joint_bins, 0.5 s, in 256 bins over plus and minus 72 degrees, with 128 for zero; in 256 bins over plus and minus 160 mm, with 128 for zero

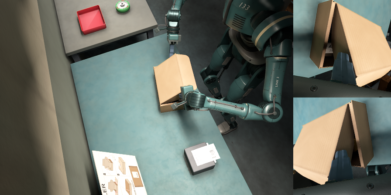R joints 31 40 -47 123 53 -71 75, 409 -62 160, 29 54 -79, -16 -79 -59, 0. L joints 33 51 -35 101 89 -76 23, 453 195 160, 8 -61 -79, -15 -79 60, 0. Torso joints 470. Base. Camera 712 774 1290, -7 -49 -87, -94 31 -10

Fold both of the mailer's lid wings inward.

122 129 126 129 122 133 128 0 122 130 128 129 127 132 124 1 128 128 128 128
